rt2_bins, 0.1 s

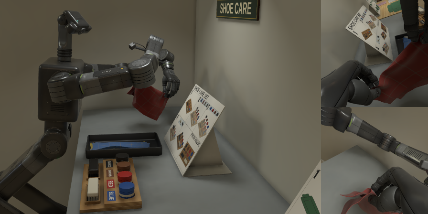R 374 95 261, -15 0 -99, -19 98 3, 0, tips 15 39 124, 21 54 126, 4 55 126, -12 49 122, -28 50 109. L 511 148 170, -24 -12 -96, -40 92 -2, 0, tips 15 -40 124, 21 -55 125, 4 -55 125, -13 -50 122, -27 -52 109. Base. Camera 244 -1722 602, 12 96 -25, 99 -13 0

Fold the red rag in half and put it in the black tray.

0 128 127 132 127 131 128 255 128 128 128 128 128 128 128 128 128 128 128 128 128 128 128 123 127 127 126 132 129 255 128 128 128 128 128 128 128 128 128 128 128 128 128 128 128 128 128 128
